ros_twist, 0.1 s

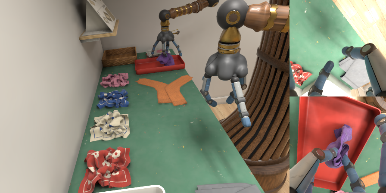R 536 -429 114, 0 -2 -100, 46 89 -2, 8, tips 0 -10 180, 115 0 177, 3 17 180, -115 0 177. L 490 483 249, 0 0 -100, -100 -7 0, 35, tips 0 28 179, 146 0 157, 0 -27 178, -143 0 160. Base. Camera 762 1029 644, -1 -85 -52, -99 7 -10

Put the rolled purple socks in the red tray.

right_twist: {linear: {x: -0.007, y: -0.029, z: -0.027}, angular: {x: -0.19, y: 0.03, z: -0.08}}
right_gripper: {position: 0.000}
right_thumb: {thumb_x: 0.000, thumb_y: 0.000, thumb_z: 0.000}
right_index: {index_x: 0.000, index_y: 0.000, index_z: 0.000}
right_middle: {middle_x: 0.000, middle_y: 0.000, middle_z: 0.000}
right_ring: {ring_x: 0.000, ring_y: 0.000, ring_z: 0.000}
left_twist: {linear: {x: 0.000, y: 0.000, z: 0.000}, angular: {x: 0.00, y: 0.00, z: 0.00}}
left_gripper: {position: 0.035}
left_thumb: {thumb_x: 0.000, thumb_y: 0.000, thumb_z: 0.000}
left_index: {index_x: 0.000, index_y: 0.000, index_z: 0.000}
left_middle: {middle_x: 0.000, middle_y: 0.000, middle_z: 0.000}
left_ring: {ring_x: 0.000, ring_y: 0.000, ring_z: 0.000}
cmd_vel: {linear: {x: 0.000, y: 0.000}, angular: {z: 0.00}}
